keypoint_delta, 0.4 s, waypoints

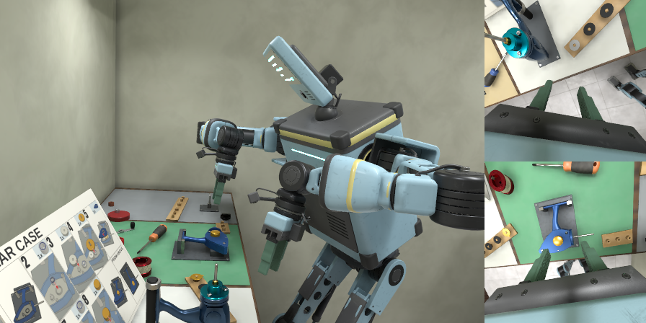R -60 368 1198, -15 98 -12, -14 9 99, 60. L 88 384 765, -25 96 -15, 49 25 83, 49. Base. Camera 540, 1 19 98, 100 -7 0

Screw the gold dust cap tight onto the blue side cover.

R505479521519499497457490475 L500500500 B500500500
